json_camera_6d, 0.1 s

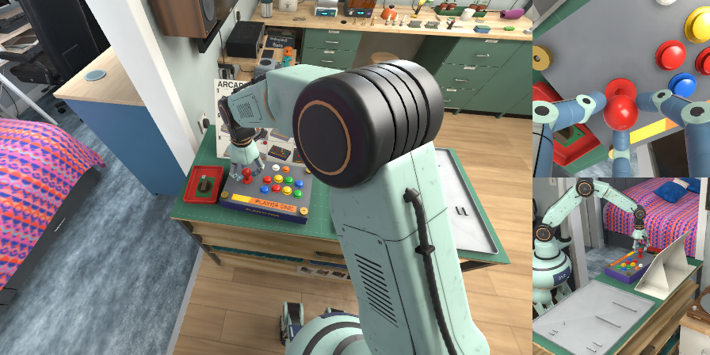R -68 -20 697, 0 57 82, 31 78 -54, 34, tips 0 -25 146, 21 13 145, -21 12 145. Base. Camera 673, 0 -56 -83
{"arm": {"position": [-0.068, -0.020, 0.697], "rotation": [0.951, -0.255, 0.175, 0.309, 0.785, -0.538], "gripper": 0.034, "thumb": [0.000, -0.025, 0.146], "index": [0.021, 0.013, 0.145], "middle": [-0.021, 0.012, 0.145]}, "base": [0.000, 0.000, 0.000]}

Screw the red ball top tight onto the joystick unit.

{"arm": {"position": [-0.068, -0.020, 0.697], "rotation": [0.944, -0.273, 0.185, 0.330, 0.784, -0.527], "gripper": 0.030, "thumb": [0.000, -0.022, 0.147], "index": [0.020, 0.012, 0.146], "middle": [-0.022, 0.012, 0.146]}, "base": [0.000, 0.000, 0.000]}
